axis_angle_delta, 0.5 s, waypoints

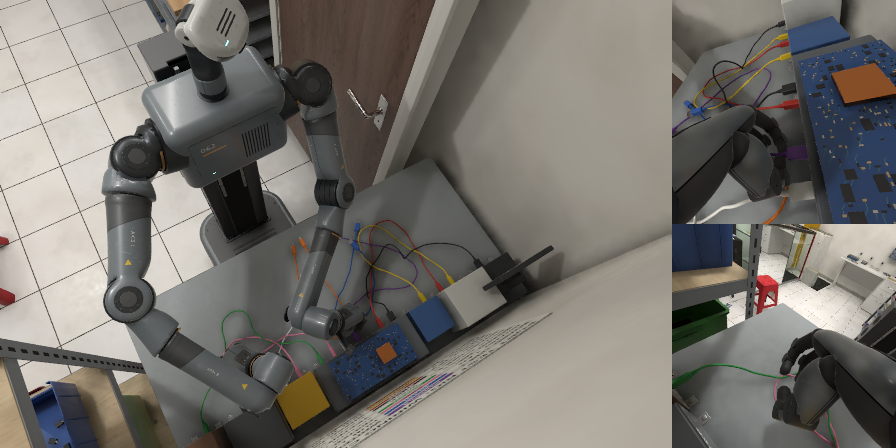R 542 -278 111, 16 -27 -95, -95 -29 -8, 6, tips 17 30 108, 25 62 109, 6 44 75, -13 40 67. L 613 57 33, 32 -10 -94, 28 -94 20, 0, tips 15 -41 106, 25 -53 107, 6 -45 63, -14 -43 56. Base. Camera 674 -150 1342, -26 25 -93, 53 84 7

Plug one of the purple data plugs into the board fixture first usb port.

right position: 0.2 -0.1 -0.2; rotation: 0.24 0.97 -0.04 0.2; gripper: 0.6; thumb: 0.0 0.0 0.0; index: 0.0 0.0 0.0; middle: 0.0 0.0 0.0; ring: 0.0 0.0 0.0
left position: -0.1 -0.1 0.1; rotation: -0.22 -0.45 -0.87 0.7; gripper: 0.0; thumb: 0.6 -1.6 -1.0; index: -0.1 1.7 -1.1; middle: 0.0 0.0 0.0; ring: 0.0 0.0 0.0
base: 0.0 0.0 -0.1
